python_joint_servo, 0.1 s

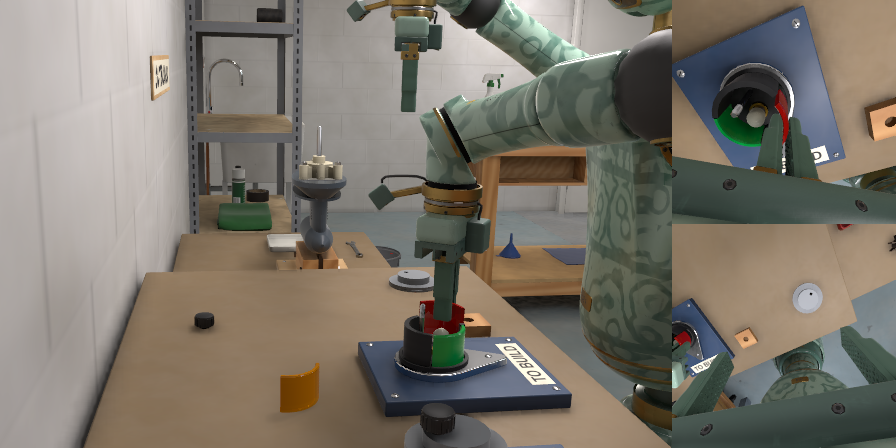R joints 134 11 -96 83 -96 118 -147, 443 -11 309, 0 0 -100, 0 -100 0, 110. L joints 124 62 -122 128 121 -91 69, 390 270 80, 0 0 -100, -35 -94 0, 5. Torso joints 298. Base. Camera 449 1120 375, 9 -97 -22, -100 -9 2
right.servo_j([2.337, 0.198, -1.668, 1.456, -1.669, 2.053, -2.574])
right.gripper.move(0.110)
left.servo_j([2.173, 1.078, -2.122, 2.238, 2.108, -1.583, 1.207])
left.gripper.move(0.005)
torso.move(0.298)
base.move(0.000, 0.000, 0.000)

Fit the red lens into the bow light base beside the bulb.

left.servo_j([2.132, 1.078, -2.126, 2.235, 2.055, -1.553, 1.201])
left.gripper.move(0.000)
